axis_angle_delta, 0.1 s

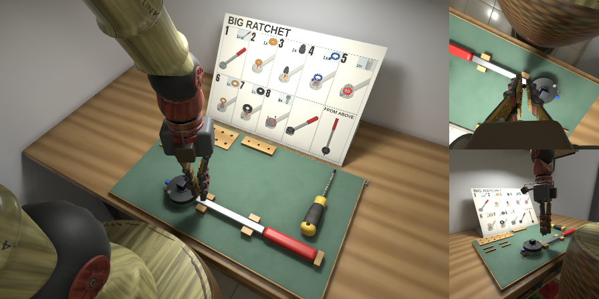R 312 16 97, -7 -5 -100, -42 91 -2, 7. Camera 18 -244 654, 56 35 -75, 47 -88 -6

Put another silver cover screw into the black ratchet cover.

position: 0.7 2.2 -0.9; rotation: 0.18 0.15 0.97 4.6; gripper: 0.0
